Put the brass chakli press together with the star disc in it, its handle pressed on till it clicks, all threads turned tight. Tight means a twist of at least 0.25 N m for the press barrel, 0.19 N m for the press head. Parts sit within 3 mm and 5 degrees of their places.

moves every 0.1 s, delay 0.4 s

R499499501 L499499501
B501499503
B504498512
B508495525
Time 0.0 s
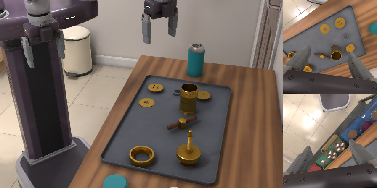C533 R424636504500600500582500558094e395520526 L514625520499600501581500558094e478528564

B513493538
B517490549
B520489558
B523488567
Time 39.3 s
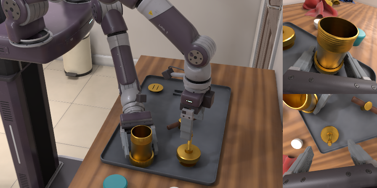C533 R534656442500600500546500589088e481563470 L500682444516540410402500482073e472603533

R498539501
R499531501
R499518501
R499508501500500499460
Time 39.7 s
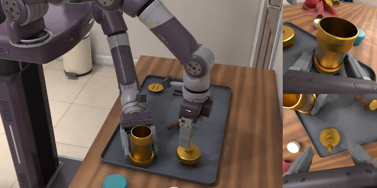C533 R534667442499600500546500589088e483573469 L500682444516540410402500482073e471603533

R499502501500500499460
R500499501500500500460
hold
hold
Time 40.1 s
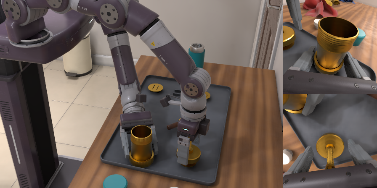C533 R533679442500600500546500589088e484580468 L500682444516540410402500482073e471603533

R499499501500500500460
R499499501500500500490
R499499501500500500490
R499497501500498500490
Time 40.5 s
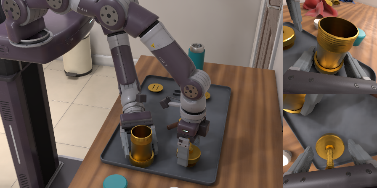C533 R534679442500600500546500589071e484580468 L500682444516540410402500482073e471603533

R499487501500488500500
R498474501500476500500
R496465501500465500500
R493462502500460500500
R490463502500457500500
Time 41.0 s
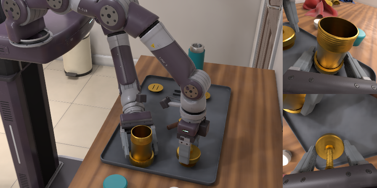C533 R534679442500600500545500589069e484580468 L500682444516540410402500482073e471603533

R487467502500457500500
R484470502500456500500
R482472502499456500500
R480475502499456501500
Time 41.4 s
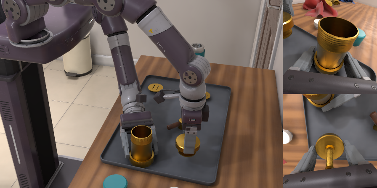C533 R532665442501600500493500600069e481566469 L500682443516540410402500482073e472603533

R478478502500457501500
R477482502500457501500
R476485503500456500500
R475490503500456500500
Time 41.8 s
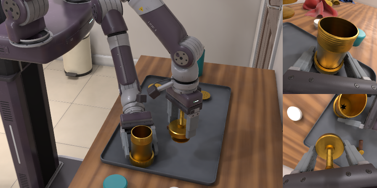C533 R526655443501600500441501581069e477556470 L500682443516540410402500482073e472603533

R474493503500457501500
R473497502500457501500
R472501503500457500500
R474504503500460500500
